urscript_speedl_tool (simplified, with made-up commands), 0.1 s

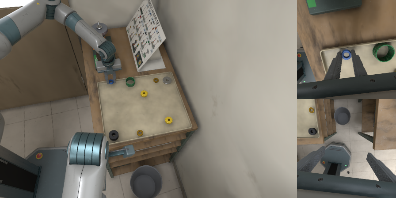R -91 678 122, 0 100 0, 7 0 -100, 128. L -145 982 705, 0 100 0, 97 0 24, 28. Base. Camera 1020, 7 85 51, 100 -8 0

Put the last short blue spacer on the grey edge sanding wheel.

right: speedl(in_tool([0.000, 0.000, 0.000, 0.00, 0.00, 0.00]), a=5)
right: rq_move(0)
left: speedl(in_tool([0.042, -0.003, -0.250, -0.01, 0.00, 0.26]), a=5)
left: rq_move(215)
set_base([0.000, 0.000, 0.00])
